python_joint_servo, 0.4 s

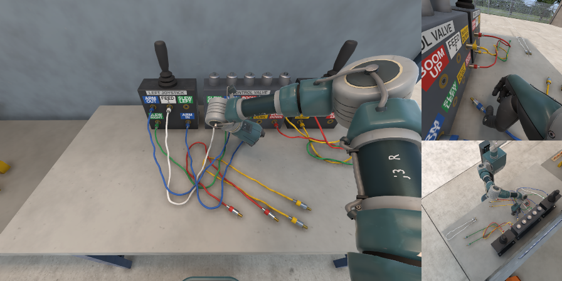R joints 104 21 -124 92 -105 97 5, 595 -152 48, 45 -12 -88, -27 -96 -1, 14, tips 18 26 107, 17 67 108, 6 43 74, -10 40 66, -21 39 60. Torso joints 655. Base. Head 0 47. Camera 134 -3 516, 68 0 -73, 0 -100 0
arm.servo_j([1.816, 0.359, -2.158, 1.603, -1.826, 1.690, 0.089])
arm.gripper.move(0.014)
arm.move_thumb(0.018, 0.026, 0.107)
arm.move_index(0.017, 0.067, 0.108)
arm.move_middle(0.006, 0.043, 0.074)
arm.move_ring(-0.010, 0.040, 0.066)
arm.move_little(-0.021, 0.039, 0.060)
torso.move(0.655)
base.move(0.000, 0.000, 0.000)
head.move(0.000, 0.821)

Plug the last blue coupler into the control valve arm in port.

arm.servo_j([1.805, 0.355, -2.162, 1.572, -1.835, 1.676, 0.070])
arm.move_thumb(0.018, 0.027, 0.106)
arm.move_index(0.017, 0.067, 0.107)
arm.move_middle(0.006, 0.044, 0.074)
